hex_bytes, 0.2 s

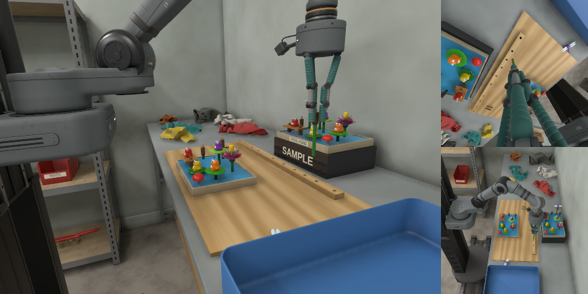R 221 93 579, 0 100 0, 10 0 -100, 13. Base. Camera 279, -1 26 96, 100 5 0

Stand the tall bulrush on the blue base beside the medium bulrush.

6CA6B96BB8028017D3EF3800800800
